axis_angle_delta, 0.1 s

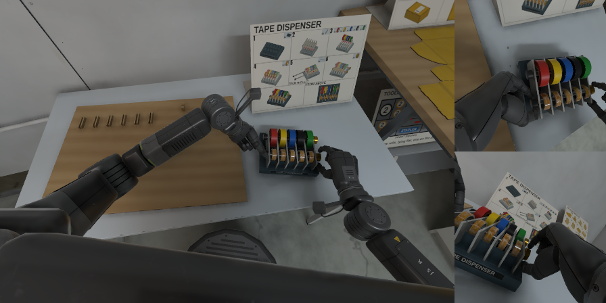R 409 -243 64, 64 17 -75, 76 4 65, 18, tips 15 24 124, 15 70 125, 7 44 74, -10 40 66, -22 39 59. L 410 -66 63, -45 -69 -57, -76 -4 65, 15, tips 15 -26 124, 15 -68 126, 6 -43 74, -10 -40 65, -22 -40 59. Base. Head 7 58. Camera 76 7 622, 50 7 -86, 12 -99 -1

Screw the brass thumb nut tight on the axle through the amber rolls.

right position: 0.0 0.0 0.0; rotation: 0.23 -0.06 -0.97 0.1; gripper: 1.4; thumb: 0.0 0.4 0.0; index: 0.0 -0.5 0.0; middle: 0.0 0.0 0.0; ring: 0.0 0.0 0.0; little: 0.0 0.0 0.0
left position: 0.0 0.0 0.0; rotation: -0.22 -0.91 0.34 0.1; gripper: 1.0; thumb: 0.0 -0.4 0.0; index: 0.0 0.6 0.0; middle: 0.0 0.0 0.0; ring: 0.0 0.0 0.0; little: 0.0 0.0 0.0
head: -0.2 0.0
